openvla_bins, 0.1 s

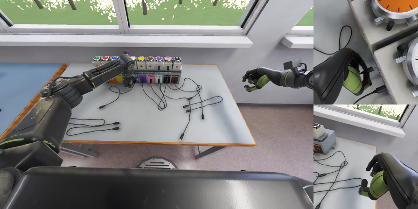R 421 -96 510, -40 38 83, 19 -86 48, 13, tips 17 27 106, 17 67 108, 6 43 74, -10 40 66, -21 39 60. L -152 -150 736, 47 22 85, 87 -27 -41, 1, tips 18 -34 106, 19 -56 108, 6 -45 63, -10 -43 56, -22 -41 51. Base. Head 1 56. Camera 559, 0 -56 -83

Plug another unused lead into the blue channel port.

128 128 128 128 128 128 35 128 128 128 128 128 128 128 128 128 128 128 128 128 128 128 128 127 129 128 128 128 0 128 128 128 128 128 127 128 128 128 128 128 128 128 128 128 128 128 128 128 128
